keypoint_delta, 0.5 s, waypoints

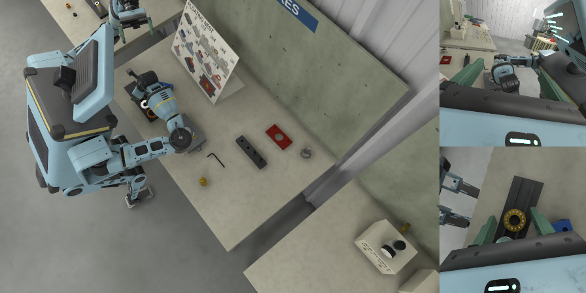R -471 1349 817, -51 84 20, 38 1 92, 68. L -382 1035 896, 27 7 -96, -96 -3 -27, 110. Base. Camera 1390, -4 93 36, 100 4 0

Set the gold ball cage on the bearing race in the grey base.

R500514501502501500502500500 L500500500
